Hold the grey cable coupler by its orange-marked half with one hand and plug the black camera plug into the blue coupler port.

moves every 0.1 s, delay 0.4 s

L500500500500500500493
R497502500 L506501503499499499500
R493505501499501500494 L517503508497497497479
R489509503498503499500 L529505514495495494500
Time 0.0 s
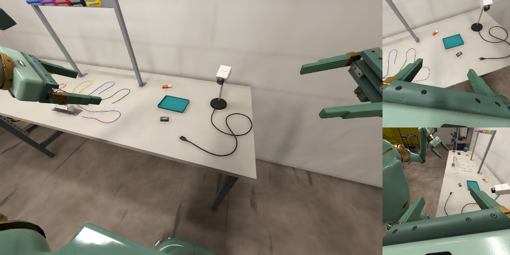C547 R561535309407532518511478597110e618569250 L427545330534563570572530438110e376571269

R485512505498504499496 L539506520494493492468
R485512505498503499500 L540507520494493492500
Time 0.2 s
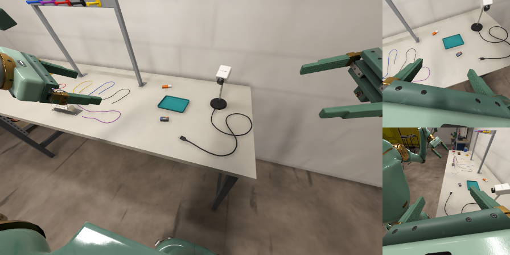C547 R561535310407532518511478597110e618569250 L427545331534563570573530438110e376571269

R487510504498503499500 L534507517495494492500e501467518
R488509503499503499500 L529505515496495492500e512490525
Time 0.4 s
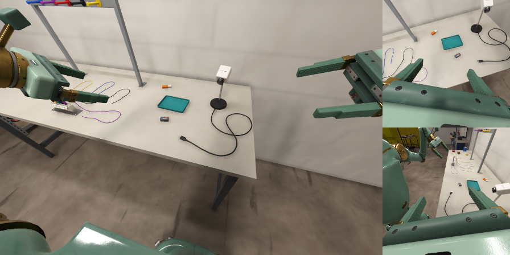C547 R559536310407532518512479597104e618570250 L432546333534564569575526439093e375569270

R487511504499503499497 L533505517495494492487e525509538
R485513506498503499500 L541507521494493492500e539518547
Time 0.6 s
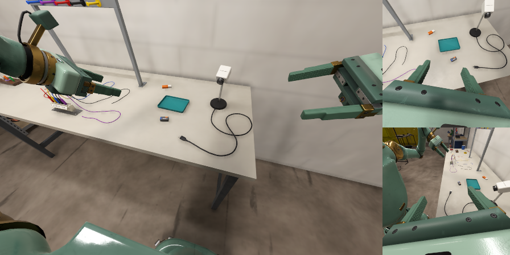C547 R555539311408533521515480597100e617572251 L441548338534566568580518443076e373561274

R484514506497504499496 L542508522494491492491
R483514505498504499500 L536509520495487493500
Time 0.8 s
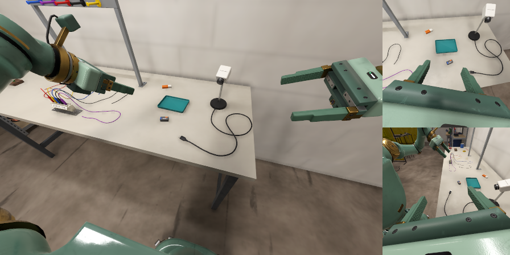C547 R552542312409535522516481597100e615574251 L448550342534566567583512446076e373553278

R482514504498504499496 L524509515497484495500
R483514505498504499500 L512510510499483498500
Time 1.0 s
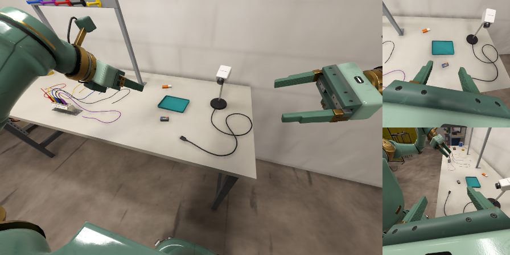C547 R549544313410536524518482597097e614575251 L455551346535567565586504450063e378554286

R483514506498504499497 L503510506499482499500
R483513505498504498500e490509505 L500510505499482500500
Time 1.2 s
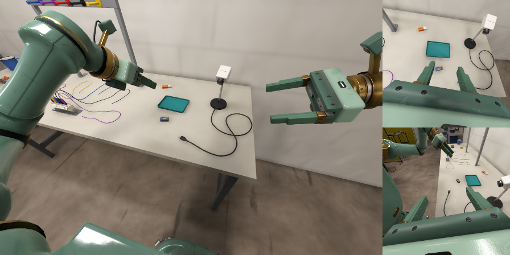C548 R546548315411537526521484596093e612577252 L464554351533568565590497457054e387558296

R483514505497504498496 L500510504499482500500
R483514506497504499500 L499510504500482501500
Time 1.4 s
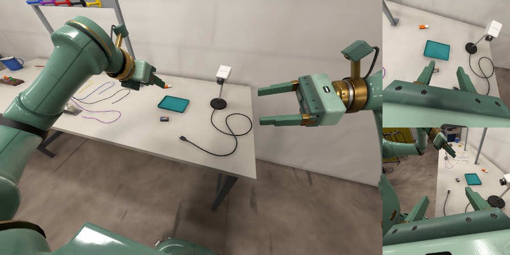C547 R542551316412538528524486596089e611579252 L468556355527569567595493469054e394559302

R482514505498504499496 L499509504500482501500
R482514505498504499500 L500510504499482500500
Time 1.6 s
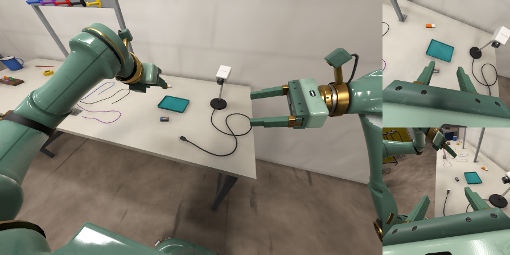C547 R538554317413539530527487596086e609581253 L468558356518569570598493482054e398558304

R483514505498504499497 L500510504499483500500
R483514505498504499500 L500510503499483501500e513483510
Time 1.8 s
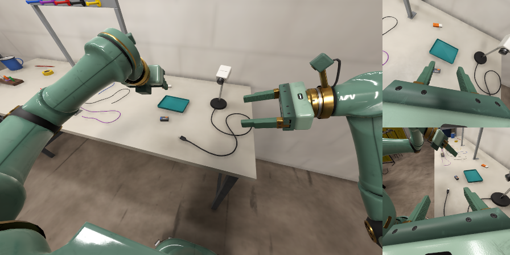C547 R534557318414541531529489595082e607582254 L468561357508570571600493496054e401557307

R483514505498504498496 L499510503499482501500e513476510
R483514505498504498500 L499510503499482500500e513473509
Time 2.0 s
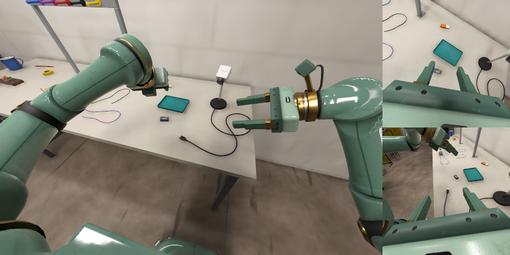C547 R530560320416543533532490594078e605584254 L468563358498570571599493510054e404556309

R483514506498504499496 L499510502499482500500e514472509
R483514506498504499500 L499509502499482500500e517473508
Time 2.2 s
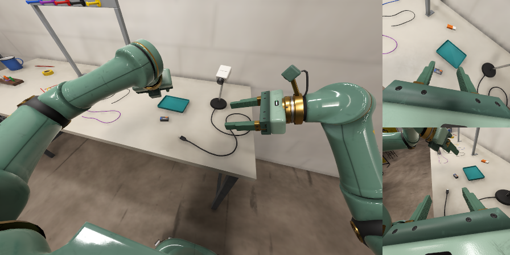C547 R526564321417544535535491593075e602585255 L468565359489571570597494522054e407554311

R483514505497504499496 L500509503499482500500e519474507
R483514505498504499500 L500509502499482500500e521474506
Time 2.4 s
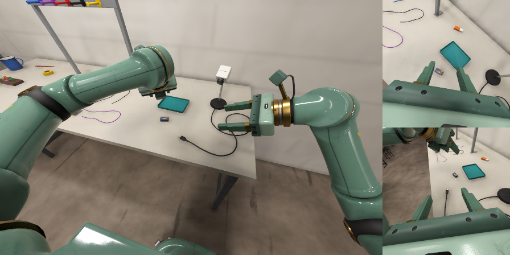C547 R522567322419546536537492593071e600587256 L468568360479571567593494536054e410549314

R483515505498504498497 L500510501499482501500e522476505
R483514505498504498500 L500510502499482501500e524479504
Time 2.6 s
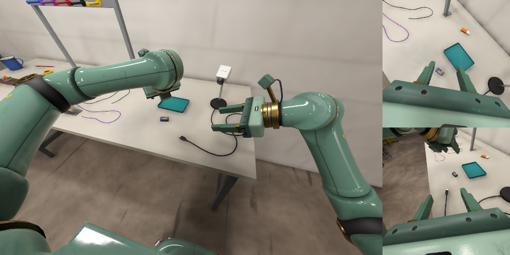C547 R519570324420547538540494592067e597588257 L468570360469571563588495548054e413543316

R483514505498504499496 L500509502499483500500e523483503
R483514505498504499500 L500509501499483500500
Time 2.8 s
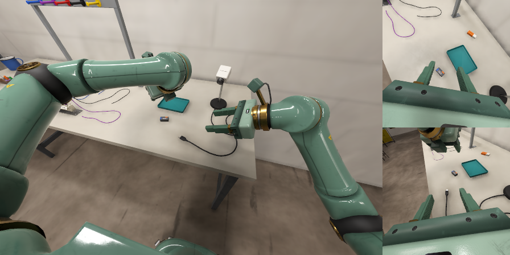C547 R515574325422548539542496590063e595589258 L468572361461572558580495560054e417537317

R483514505498504499497 L501509501499482500500
R484515505498504499500 L501509501499482500500
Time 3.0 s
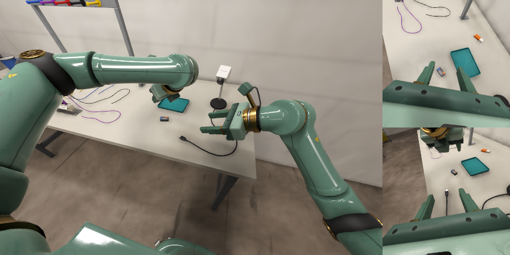C547 R511577326424550541545496589060e592591258 L468575362453571552571496570054e422532318

R484516505498503499500 L501509501500483500500
R485516506498503499500 L502509501500483500500
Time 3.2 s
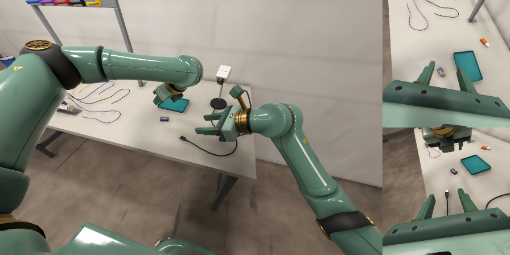C547 R507580327425551542548497588056e589592259 L468577362446572544561497579054e427528319

R486517506499502499497 L502510501499483500500
R488518506499502499500 L503510501499482500500
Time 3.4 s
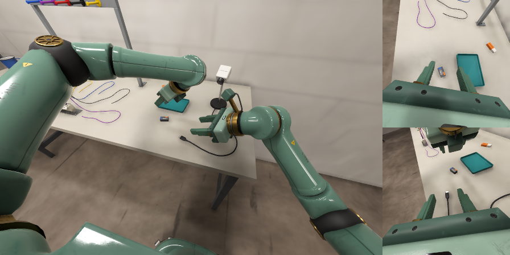C547 R503583328427553543550498587053e586593260 L468579363441572536549498587054e433526320

R489518505 L503511501500482500500
R490517505e487508495 L502514500500483500500
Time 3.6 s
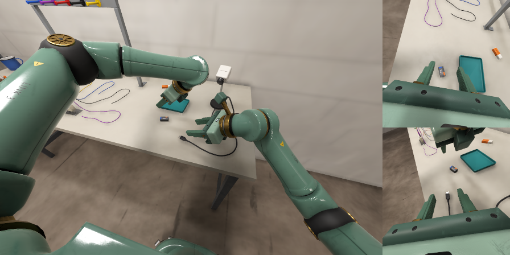C547 R500587330428554544552499585053e583594260 L469581363436572527537498593054e438525320

R492515505 L500523500499486500500
R493513504 L499535501499491500500
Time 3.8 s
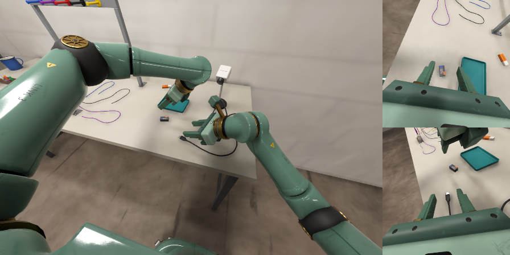C547 R497591331429555545553500585050e580595260 L469584363433572518524499597054e443526320

R495511503 L498535500500495500500
R497507502 L498524499
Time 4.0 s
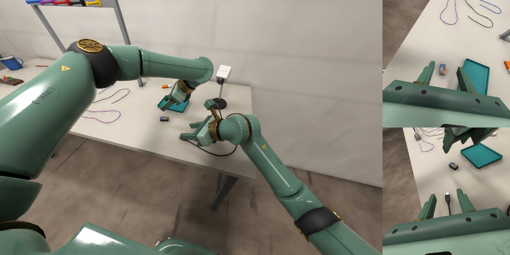C547 R494595332430555545554500584050e577596260 L470586364431572508510499599054e448527320

R498503500 L499512499
hold
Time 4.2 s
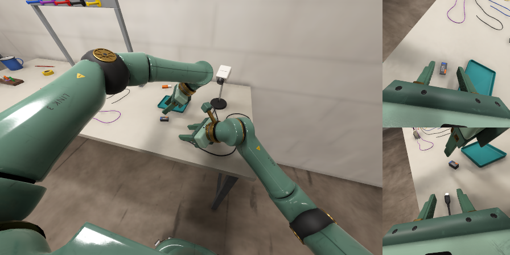C547 R493599334430555545554500584050e575598259 L470593364431572500500500600054e453531320

hold
hold
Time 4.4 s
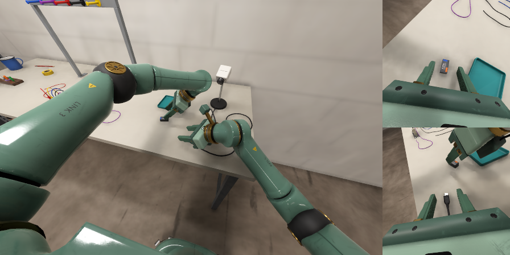C548 R492601334430556545554500584050e573598258 L469600364430572498497500600054e455537320

hold
hold
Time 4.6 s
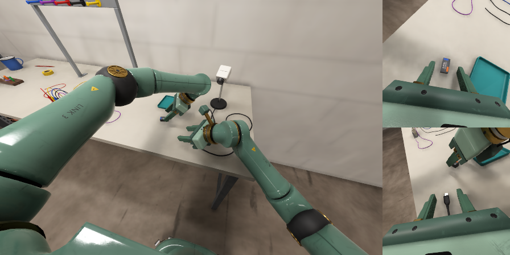C547 R491602334430555545554500584050e573599258 L469602364431572498498500600054e455540320

R500499499
hold
R500499499
hold
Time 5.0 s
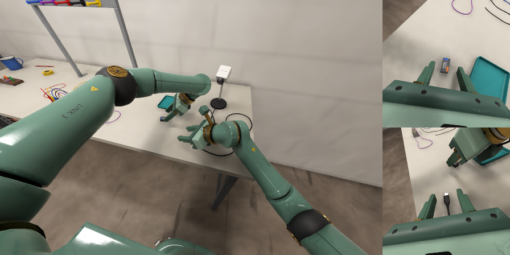C547 R491602334430555545554500584050e573599258 L469602364431572498498500600054e455540320

L500499499
hold
R500501499 L499500499
R499503499 L499502499
R499504499500500501500 L499503499
R499504498 L499504499500501500500
R499504498 L498504499
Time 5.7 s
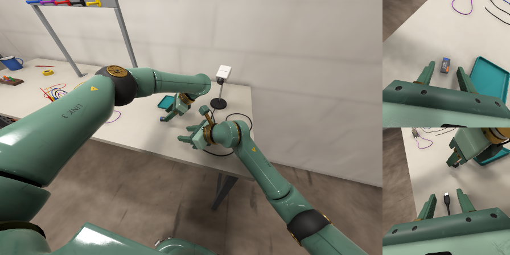C547 R491602334430555545554500584050e573599258 L469602364431572498498500600054e455539320

R499505499 L498503500
R499505499 L499503500
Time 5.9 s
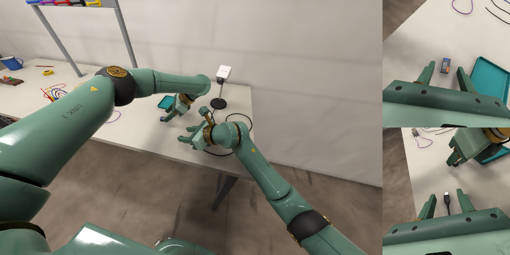C547 R491603334430555545554500584050e573599258 L469603364431572498498500600054e455540320

R499505499 L500504499
R499505500 L500504499
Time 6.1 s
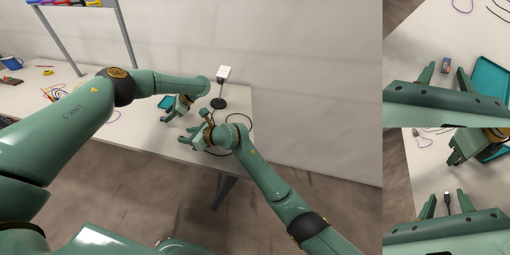C547 R491604334429555545554500584050e573600257 L468604363431572499499500600054e454540320

R500505500 L500504499
R500504499 L500503499
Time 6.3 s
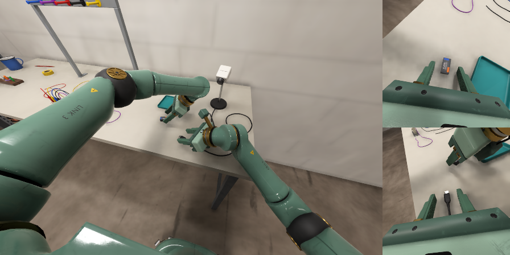C547 R491605334430555545554500584050e573600257 L468604364431572499499500600054e454541320

R500504499
R500505500
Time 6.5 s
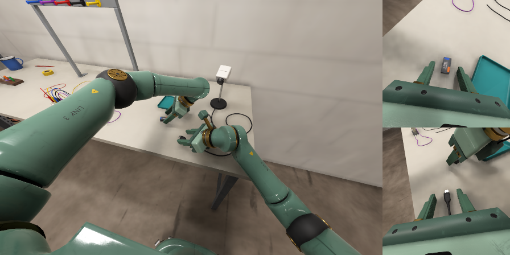C547 R491606334429555545554500584050e572600256 L468605363431572499499500600054e454541320

R500505500
R500499500
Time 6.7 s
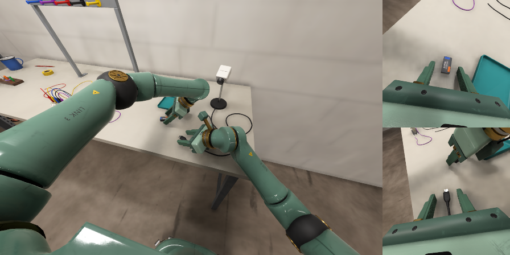C547 R491607334429555545554500584050e572601256 L468606363431572499499500600054e454542320

hold
hold
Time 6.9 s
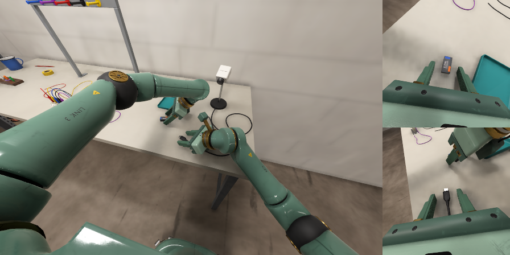C547 R491608334429555545554500584050e572601255 L468607363431572499499500600054e454543320

hold
hold
